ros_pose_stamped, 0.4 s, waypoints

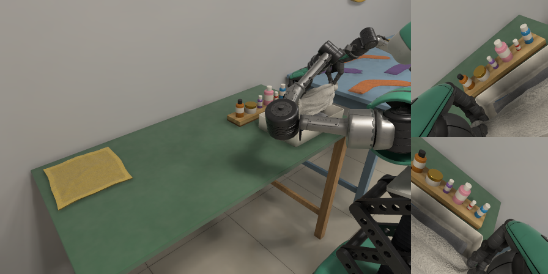R 484 -179 203, 0 1 -100, 100 -2 0, 0, tips 16 33 124, 24 47 125, 6 47 125, -10 43 56, -22 41 51. L 489 37 200, 0 0 -100, -100 2 0, 0, tips 15 -46 122, 21 -59 127, 6 -62 123, -10 -43 56, -22 -42 51. Base. Camera -141 992 694, 68 -51 -53, -62 -78 -4
right_pose: {position: {x: 0.4844, y: -0.1787, z: 0.2025}, orientation: {x: -0.713, y: -0.701, z: -0.003, w: 0.001}}
right_gripper: {position: 0.0000}
right_thumb: {thumb_x: 0.0159, thumb_y: 0.0332, thumb_z: 0.1243}
right_index: {index_x: 0.0236, index_y: 0.0468, index_z: 0.1246}
right_middle: {middle_x: 0.0060, middle_y: 0.0470, middle_z: 0.1252}
right_ring: {ring_x: -0.0102, ring_y: 0.0434, ring_z: 0.0558}
right_little: {little_x: -0.0218, little_y: 0.0415, little_z: 0.0510}
left_pose: {position: {x: 0.4886, y: 0.0371, z: 0.1998}, orientation: {x: -0.700, y: 0.714, z: -0.002, w: 0.001}}
left_gripper: {position: 0.0002}
left_thumb: {thumb_x: 0.0147, thumb_y: -0.0456, thumb_z: 0.1224}
left_index: {index_x: 0.0215, index_y: -0.0591, index_z: 0.1265}
left_middle: {middle_x: 0.0060, middle_y: -0.0625, middle_z: 0.1228}
left_ring: {ring_x: -0.0099, ring_y: -0.0434, ring_z: 0.0557}
left_little: {little_x: -0.0219, little_y: -0.0422, little_z: 0.0510}
base: {forward: 0.0000, left: 0.0000, turn_left: 0.000}

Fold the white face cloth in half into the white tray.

right_pose: {position: {x: 0.4851, y: -0.1814, z: 0.1706}, orientation: {x: -0.720, y: -0.694, z: -0.005, w: -0.002}}
right_thumb: {thumb_x: 0.0199, thumb_y: 0.0683, thumb_z: 0.1078}
right_index: {index_x: 0.0177, index_y: 0.0314, index_z: 0.1166}
right_middle: {middle_x: 0.0041, middle_y: 0.0303, middle_z: 0.1144}
right_ring: {ring_x: -0.0104, ring_y: 0.0437, ring_z: 0.0556}
right_little: {little_x: -0.0211, little_y: 0.0407, little_z: 0.0517}
left_pose: {position: {x: 0.4822, y: 0.0366, z: 0.1698}, orientation: {x: -0.695, y: 0.719, z: -0.002, w: 0.001}}
left_gripper: {position: 0.0000}
left_thumb: {thumb_x: 0.0193, thumb_y: -0.0742, thumb_z: 0.1064}
left_index: {index_x: 0.0198, index_y: -0.0368, index_z: 0.1173}
left_middle: {middle_x: 0.0058, middle_y: -0.0552, middle_z: 0.1196}
left_ring: {ring_x: -0.0100, ring_y: -0.0437, ring_z: 0.0555}
left_little: {little_x: -0.0216, little_y: -0.0422, little_z: 0.0511}
